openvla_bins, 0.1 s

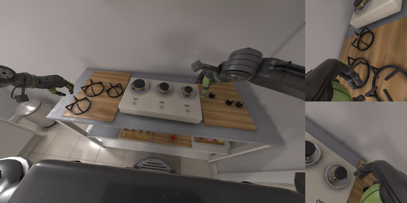R 228 -63 481, -1 59 81, 16 -80 58, 78, tips 15 0 125, 24 93 125, 7 94 125, -10 41 65, -22 39 59. L -479 -48 569, -15 42 90, -78 51 -37, 18, tips 15 -30 124, 24 -64 125, 6 -63 125, -10 -40 66, -21 -39 59. Base. Camera 547, 0 -59 -80

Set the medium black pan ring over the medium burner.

148 134 123 128 126 126 209 128 128 128 128 128 128 128 128 128 128 128 128 128 128 128 128 128 128 128 128 128 47 128 128 128 128 128 128 128 128 128 128 128 128 128 128 128 128 128 128
